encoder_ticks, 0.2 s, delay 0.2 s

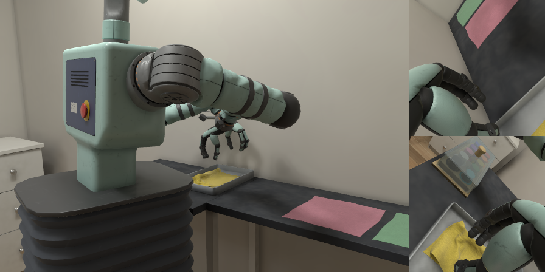R joints 75 20 -71 88 106 -65 -11, 387 121 127, -1 -1 -100, -23 97 0, 30, tips 12 18 104, 18 61 106, 3 61 105. L joints 43 38 -24 90 95 -89 -12, 539 166 129, 10 2 -99, -35 94 -1, 30, tips 13 -18 104, 18 -60 105, 3 -61 105. Torso joints 284. Base. Camera -338 -905 429, 56 81 -18, 82 -57 -2
2900,2280,1239,3045,3258,1305,1927,30,12,18,104,18,61,106,3,61,105,2538,2480,1775,3067,3127,1038,1909,30,13,-18,104,18,-60,105,3,-61,105,284,0,0,2048

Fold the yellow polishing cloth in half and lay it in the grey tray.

2919,2136,1229,2898,3226,1330,1914,31,12,18,104,18,61,106,3,61,105,2452,2537,1844,3080,3155,1049,1816,30,13,-18,104,18,-60,105,3,-61,105,284,0,0,2048
